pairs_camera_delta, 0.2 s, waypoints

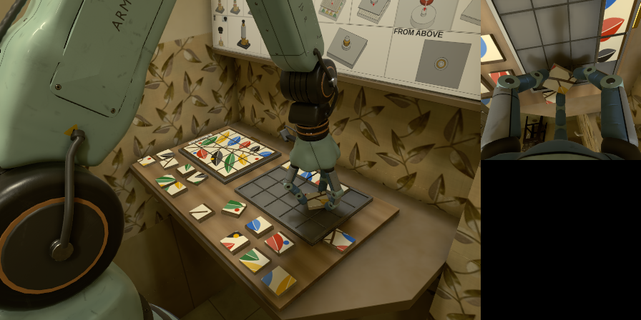R 162 76 674, 19 83 52, 98 -16 -9, 46, tips 0 -30 146, 28 15 146, -27 15 146. Base. Camera 1294, -9 -85 -51

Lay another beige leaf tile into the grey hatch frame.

position x=+9 y=-10 z=+19 rotation rx=+4.5 ry=+18.9 rz=+10.6 grip=-15 thumb thumb_x=+0 thumb_y=+10 thumb_z=-3 index index_x=-17 index_y=-7 index_z=-6 middle middle_x=+17 middle_y=-7 middle_z=-6
